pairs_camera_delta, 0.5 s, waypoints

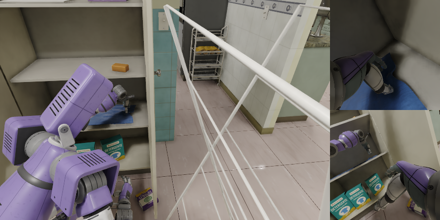R -265 410 1078, -69 2 73, 57 -60 56, 93, tips 15 -7 124, 21 101 125, 4 101 125, -12 102 121. L -278 -9 1458, -1 84 54, 3 54 -84, 60, tips 15 -9 125, 22 -85 127, 4 -84 125, -13 -86 122. Camera 1342, 1 -84 -54

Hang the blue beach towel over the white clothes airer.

R: grip=+1 thumb thumb_x=+0 thumb_y=+0 thumb_z=+0 index index_x=+0 index_y=+0 index_z=+0 middle middle_x=+0 middle_y=+0 middle_z=+0 ring ring_x=+0 ring_y=+0 ring_z=+0 | L: position x=-9 y=+0 z=+19 rotation rx=-0.1 ry=-1.2 rz=-0.9 grip=+6 thumb thumb_x=+1 thumb_y=+3 thumb_z=-1 index index_x=-1 index_y=-4 index_z=-1 middle middle_x=+0 middle_y=-4 middle_z=+0 ring ring_x=+1 ring_y=-3 ring_z=-1
